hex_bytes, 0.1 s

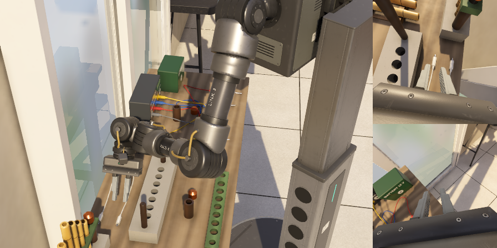R 172 1025 1900, -50 74 44, 66 0 75, 25. L -196 1149 1104, -10 84 -54, -98 0 18, 23. Base. Camera 1221, 0 62 79, 100 0 0

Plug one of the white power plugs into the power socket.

800800800800800800C69800800800800800800CB0800800800
